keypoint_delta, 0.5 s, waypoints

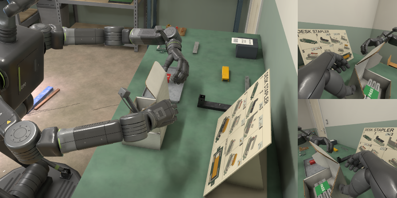R 35 664 925, -8 63 77, 89 -30 34, 47, tips 13 15 124, 21 77 125, 3 77 125, -12 78 122, -27 79 109. L 85 663 1143, -41 63 -66, -65 30 69, 47, tips 13 -15 124, 21 -77 126, 4 -77 125, -12 -78 122, -28 -80 110. Base. Camera 845, 1 56 83, 100 -1 0

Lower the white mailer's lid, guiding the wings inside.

R472507532523510497509502495t504502500i500500500r500500500l500500500 L462507487521510492511502500t504498500i500500500m500500500r500500500l500500500 B500500500
